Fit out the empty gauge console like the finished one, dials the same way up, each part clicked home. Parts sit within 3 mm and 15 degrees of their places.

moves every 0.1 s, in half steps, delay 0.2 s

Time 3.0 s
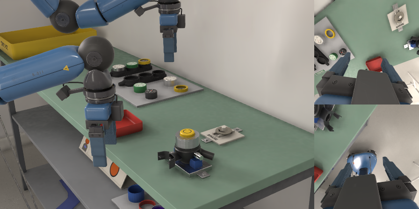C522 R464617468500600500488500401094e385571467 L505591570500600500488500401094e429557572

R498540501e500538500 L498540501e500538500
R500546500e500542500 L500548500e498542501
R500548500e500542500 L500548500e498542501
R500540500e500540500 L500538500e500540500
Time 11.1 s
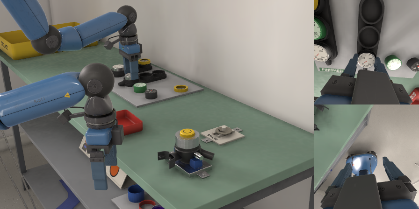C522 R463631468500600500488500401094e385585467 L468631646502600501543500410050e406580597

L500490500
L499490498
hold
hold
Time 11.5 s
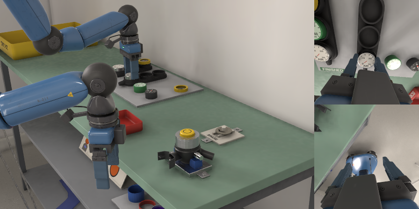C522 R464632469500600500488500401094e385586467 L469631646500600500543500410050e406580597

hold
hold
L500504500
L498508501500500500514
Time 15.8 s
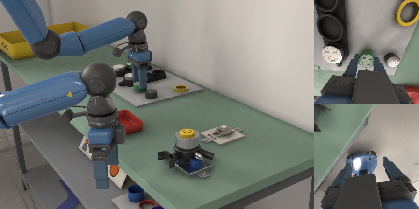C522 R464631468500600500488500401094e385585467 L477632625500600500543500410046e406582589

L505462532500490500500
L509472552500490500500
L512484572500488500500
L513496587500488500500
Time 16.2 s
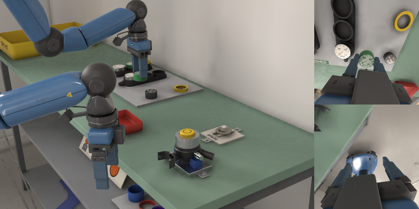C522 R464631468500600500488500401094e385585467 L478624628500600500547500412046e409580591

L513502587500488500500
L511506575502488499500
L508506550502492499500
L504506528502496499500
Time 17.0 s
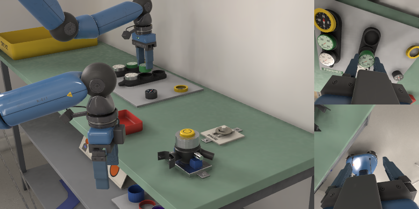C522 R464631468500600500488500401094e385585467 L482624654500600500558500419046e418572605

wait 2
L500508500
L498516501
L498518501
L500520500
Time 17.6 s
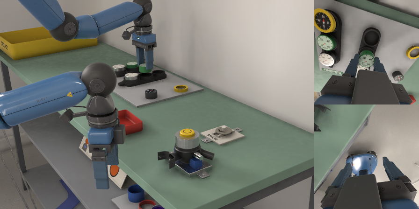C522 R464631468500600500488500401094e385585467 L482625654500600501558500419046e418572605

L500520500
L500520500
L500518500
L500518500
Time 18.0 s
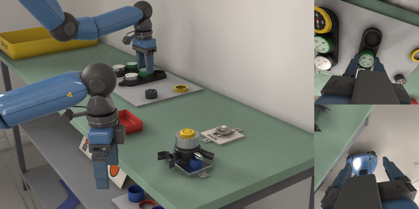C522 R464631468500600500488500401094e385585467 L482629654500600500558500419046e418572605

L497528499
L498536501
L498538501
hold
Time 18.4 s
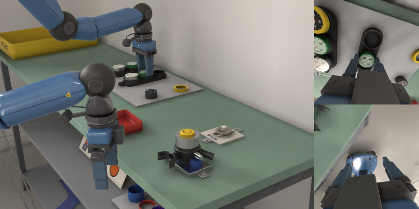C522 R463631468500600500488500401094e385585467 L482631654501600501558500419046e418571605

L498526501
L498514501
L498502501
L500492500
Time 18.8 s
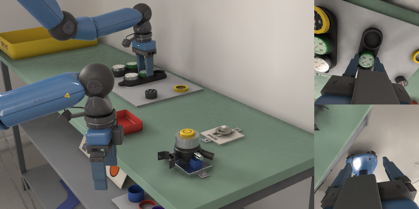C522 R463631468500600500488500401094e385585467 L482631654502600501558500419046e418571605

L500490500
hold
L497492499
hold
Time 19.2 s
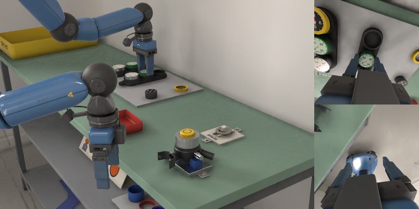C522 R464632469500600500488500401094e385586467 L482631654500600501558500419046e418572605

hold
L500498500
hold
hold
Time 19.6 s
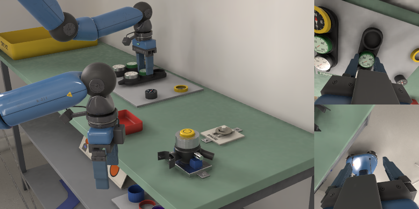C522 R464631468500600500488500401094e385585467 L482630654500600501558500419046e418572605

hold
L499502498
L499508498498500501514
hold
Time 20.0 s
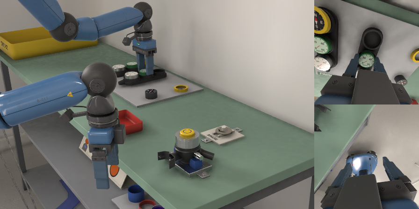C522 R464631469500600500488500401094e385585467 L482630654500600501558500419046e418572605

L498500501
hold
hold
L500500500
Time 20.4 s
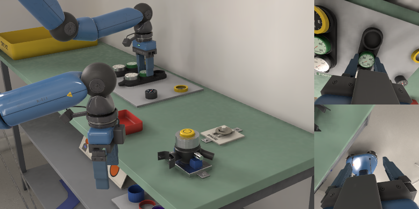C522 R464631468500600500488500401094e385585467 L482631654500600500558500419054e418572605

L500498500
L500488500500498500500
L499478498
L502474489500492500500
L503478473500484500500
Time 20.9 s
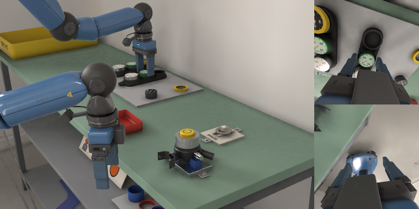C522 R464631468500600500488500401094e385585467 L482630654500600500559500419060e418571605

L505488451500476500500
L508496429500470500500
L510500411500466500500
L512500400500466500500
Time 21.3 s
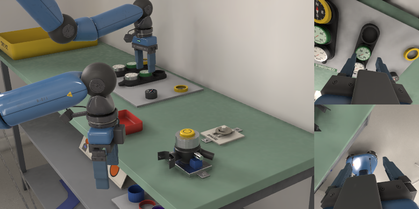C522 R464631469500600500488500401094e385585467 L482626648500600500568500426060e417573602

L513500395500468500500
L511500398500468500500
L511502409500468500500
L510504422498472501500
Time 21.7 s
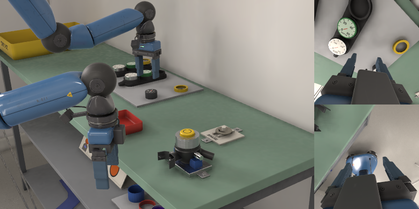C522 R464631468500600500488500401094e385585467 L485626630500600500582500443060e414578592

L505506445498480501500
L503506467500486500500
L501506487
hold
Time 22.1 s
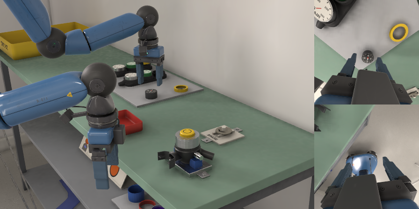C522 R464631468500600500488500401094e385585467 L487626611500600501593500463060e412580585

hold
L500500500
hold
hold
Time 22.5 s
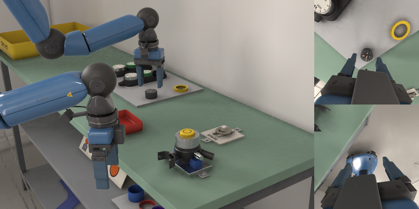C522 R464631468500600500488500401094e385585467 L487627608500600501594500467060e412580584

hold
L500508500
L500518500
L500524500
L500526500
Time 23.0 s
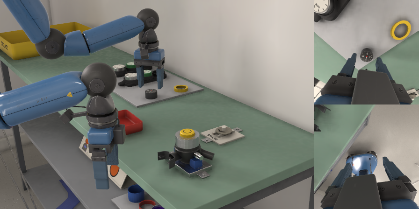C522 R464631468500600500488500401094e385585467 L487629608500600501594501467060e412580584

L500520500
L500512500499500498470
hold
L500500500
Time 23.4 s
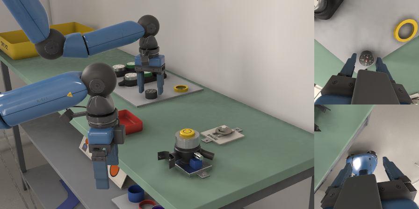C522 R464631468500600500488500401094e385585467 L487634608500600501594500467060e411580584

hold
hold
L500500500
L500498500
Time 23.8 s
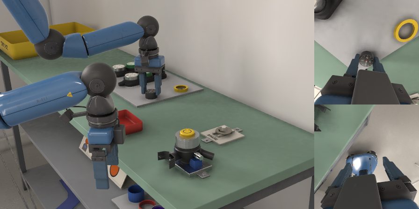C522 R464631468500600500488500401094e385585467 L487634608501600500594500467041e411581584

L500484500
L500468500
L500458504500506500500
L501456515501514502500
L504462535501522502500
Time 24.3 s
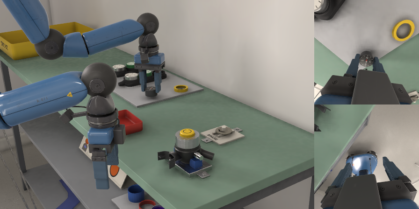C522 R464631468500600500488500401094e385585467 L487631608501600500594500467041e411581584

L507470555498528501500
L509484578498530501500
L511496594500532500500
L512500602502532499500
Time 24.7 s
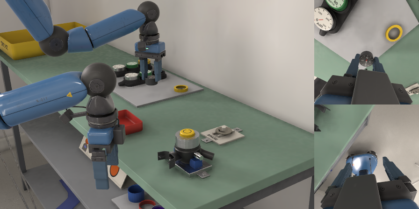C522 R464631468500600500488500401094e385585467 L488622615500600500588500452041e415578588

L513498604502532499500
L512498602500532500500
L511498600500532500500
L510502592502530499500
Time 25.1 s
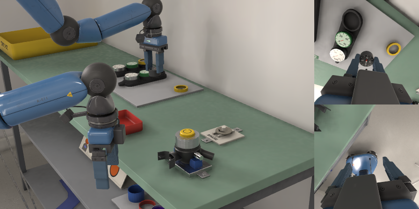C522 R464631468500600500488500401094e385585467 L491622637500600500574500432041e422572598

L508506578502528499500
L506508556502520499500
L505506532502512499500
L503504514
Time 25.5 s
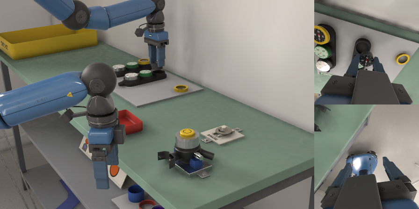C522 R464631468500600500488500401094e385585467 L493623655500600500558500419041e428562611

L501500502500502500500
hold
hold
L500500500
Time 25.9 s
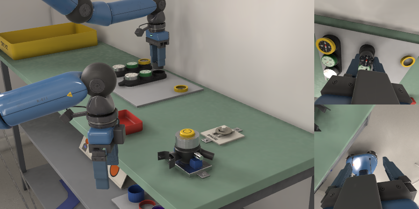C522 R464631468500600500488500401094e385585467 L494624661500600500551500414041e430559614

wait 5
L497498499
hold
hold
hold
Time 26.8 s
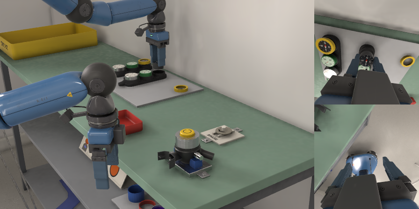C522 R464631468500600500488500401094e385585467 L494624661500600500551500414041e430559613

L500508500
L499516498
L499518498
L499520498
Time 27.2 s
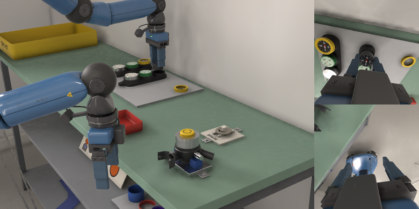C522 R464631468500600500488500401094e385585467 L494625661500600500551500414041e430559613

L500518500
L500518500
L498522501
L498520501
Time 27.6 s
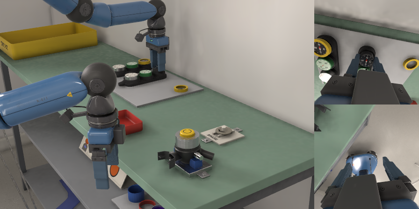C522 R464631468500600500488500401094e385585467 L494630661500600500551500414041e431558614

L497526499
L497536499
L498538501
hold
